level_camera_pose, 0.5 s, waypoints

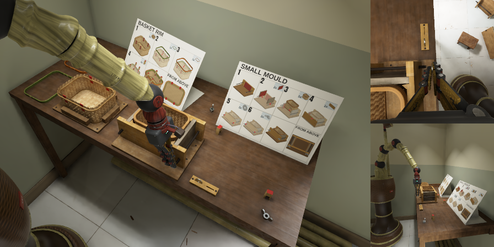R -1 781 510, 25 96 -15, -50 0 -87, 2. Base. Camera 869, 5 75 66, 100 -6 0
R500695378525596485450500413002 B500500500

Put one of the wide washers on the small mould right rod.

R501696379525596486450500413000
